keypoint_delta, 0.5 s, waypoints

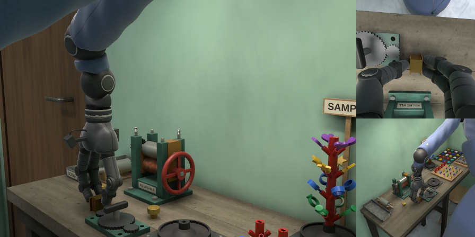R -184 314 863, -2 100 2, -68 -3 74, 30, tips 0 -26 175, 15 26 177, -15 26 177. Camera 1172, 0 15 99, 100 1 0

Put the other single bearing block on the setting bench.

R504469501504501494495501504t500497501i500503501m500502501
